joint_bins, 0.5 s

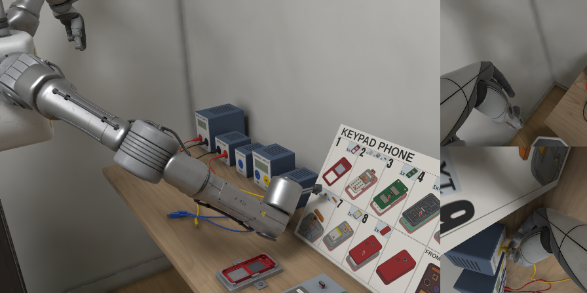R joints 37 70 -77 61 -13 52 -112, 636 -442 41, 49 87 -3, -7 0 -100, 0, tips 17 43 133, 18 60 135, 7 49 68, -11 47 60. L joints 136 53 -86 135 -55 102 -9, 286 128 432, 5 -7 -100, -35 -93 4, 10, tips 17 -32 122, 18 -69 123, 7 -47 80, -11 -43 71. Torso joints 761. Base. Camera 6 -1395 670, 40 83 -38, 88 -46 -8

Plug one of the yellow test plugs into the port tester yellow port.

131 125 127 123 127 130 130 0 131 138 117 132 117 115 128 128 128 128 128 128 128 128 128 128 128 128 128 24 128 128 128 128 128 128 128 128 128 128 128 128 128 128 128 128
